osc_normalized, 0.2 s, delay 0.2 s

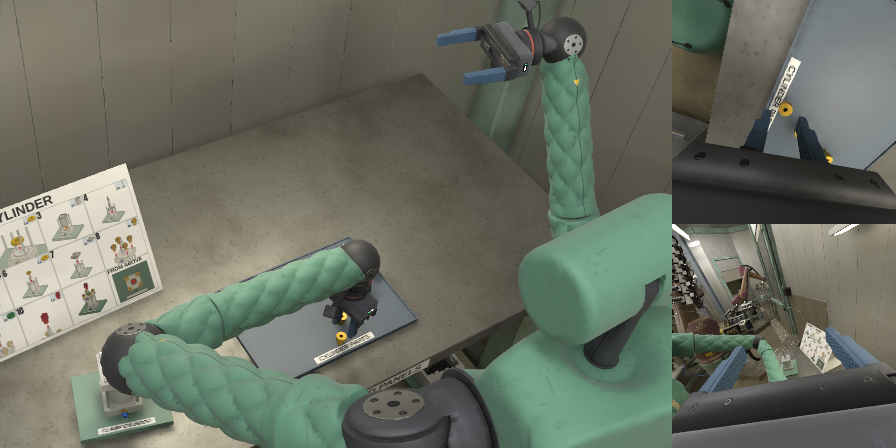R 731 -161 681, 7 99 -7, 100 -8 -6, 110. L 644 8 74, 0 0 -100, 92 38 0, 36. Base. Camera -383 644 1656, 60 -33 -73, -37 -92 12

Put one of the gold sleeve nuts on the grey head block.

[0.000, 0.000, 0.000, 0.000, 0.000, 0.000, -1.00, 0.000, 0.009, -0.004, 0.000, 0.000, 0.000, 0.35, 0.000, 0.000, 0.000]
